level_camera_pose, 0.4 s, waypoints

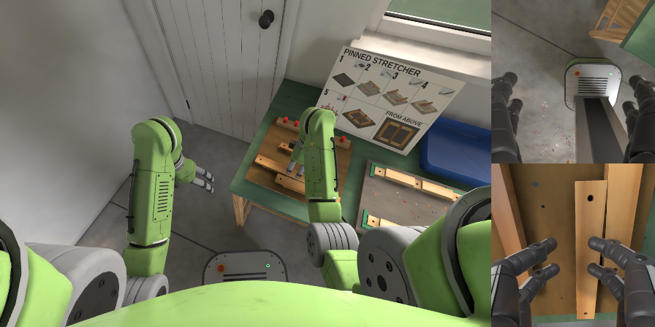R 193 691 366, 0 100 0, -45 0 -89, 35, tips 18 -26 146, 18 25 147, -18 26 146, -18 -26 147. L -180 595 247, 0 100 0, 100 0 5, 126, tips 18 74 147, 18 -74 147, -18 -74 147, -18 74 147. Base. Camera 741, 0 88 48, 100 0 0
R548673341500600500455500411035t500500500i500500500m500500500r500500500 L455649312500600500600500505126t500500500i500500500m500500500r500500500 B500500500

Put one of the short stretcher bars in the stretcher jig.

R547675338500600500454500411035
